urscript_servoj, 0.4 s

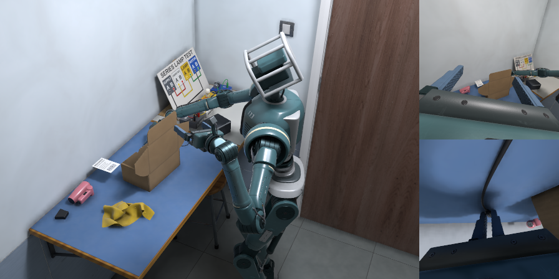R joints 54 35 -64 54 85 -32 152, 677 -253 18, 61 37 -70, -51 86 0, 11. L joints 14 64 53 120 -59 76 -22, 329 337 550, 68 -73 -7, -72 -65 -25, 110. Torso joints 444. Base. Camera 95 1679 1460, 10 -81 -58, -99 -12 0
servoj([0.9343, 0.6091, -1.1239, 0.9442, 1.4869, -0.5650, 2.6465]) # right
rq_move(229) # right
servoj([0.2376, 1.1130, 0.9281, 2.0986, -1.0303, 1.3203, -0.3797]) # left
rq_move(0) # left
set_torso([0.444])
set_base([0.000, 0.000, 0.0000])

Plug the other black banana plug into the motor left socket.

servoj([1.0002, 0.6625, -1.1470, 1.0462, 1.4138, -0.6587, 2.7328]) # right
rq_move(255) # right
set_base([0.000, 0.000, 0.0002])
